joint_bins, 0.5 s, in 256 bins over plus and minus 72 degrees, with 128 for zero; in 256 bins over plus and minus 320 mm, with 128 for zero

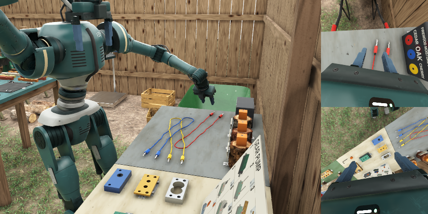R joints 142 44 -106 101 -50 104 -123, 371 -198 501, 0 0 -100, 0 100 0, 110. L joints 25 70 -41 91 -142 86 110, 399 583 92, 0 57 -82, 100 0 0, 46. Torso joints 468. Base. Camera 1039 -828 626, -53 78 -35, 83 56 -1

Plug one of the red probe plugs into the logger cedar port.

128 128 128 128 128 128 128 255 128 124 128 117 126 123 125 107 128 128 128 128
